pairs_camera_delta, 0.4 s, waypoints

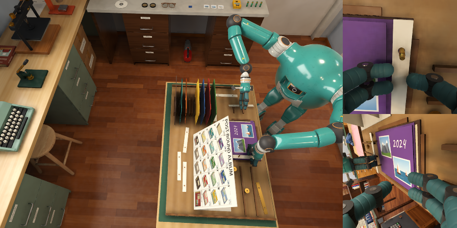R 447 -43 1284, -3 100 4, 6 -4 100, 20, tips 0 -19 145, 12 18 147, -12 18 147. L 451 247 1194, 0 47 88, -4 88 -47, 14, tips 0 16 129, 12 -15 131, -12 -15 131. Base. Camera 2002, 0 -48 -88

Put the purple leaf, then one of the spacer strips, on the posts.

R: position x=+0 y=+0 z=+0 grip=+1 thumb thumb_x=+0 thumb_y=-1 thumb_z=+0 index index_x=+0 index_y=+1 index_z=+0 middle middle_x=+0 middle_y=+0 middle_z=+0 | L: position x=+0 y=+9 z=+17 rotation rx=-0.4 ry=+0.3 rz=-0.1 grip=-4 thumb thumb_x=+0 thumb_y=-1 thumb_z=+0 index index_x=+0 index_y=+1 index_z=+0 middle middle_x=+0 middle_y=+1 middle_z=+0 | base forward=+0 left=+0 turn_left=+0.0
